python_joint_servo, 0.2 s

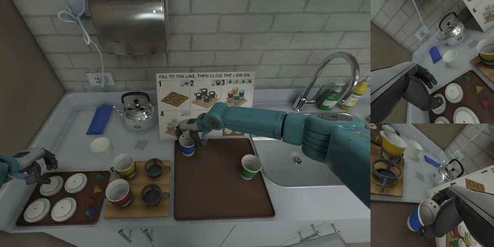R joints 60 29 -86 70 63 -34 7, 542 -124 82, 0 0 -100, 77 64 0, 64, tips 15 8 125, 23 87 126, 6 86 125. L joints 8 42 -10 112 31 -72 23, 447 338 164, 0 0 -100, -100 0 0, 32, tips 15 -23 124, 23 -70 125, 6 -70 125. Torso joints 520. Base. Head -12 47. Camera 97 -17 677, 67 -14 -73, -21 -98 0
right.servo_j([1.054, 0.508, -1.508, 1.223, 1.103, -0.587, 0.119])
right.gripper.move(0.064)
right.move_thumb(0.015, 0.008, 0.125)
right.move_index(0.023, 0.087, 0.126)
right.move_middle(0.006, 0.086, 0.125)
left.servo_j([0.145, 0.738, -0.174, 1.952, 0.542, -1.257, 0.397])
left.gripper.move(0.032)
left.move_thumb(0.015, -0.023, 0.124)
left.move_index(0.023, -0.070, 0.125)
left.move_middle(0.006, -0.070, 0.125)
torso.move(0.520)
base.move(0.000, 0.000, 0.000)
head.move(-0.210, 0.820)

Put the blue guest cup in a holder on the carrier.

right.gripper.move(0.048)
right.move_thumb(0.015, 0.016, 0.125)
right.move_index(0.023, 0.083, 0.126)
right.move_middle(0.006, 0.082, 0.125)
left.move_index(0.023, -0.071, 0.125)
head.move(-0.209, 0.819)
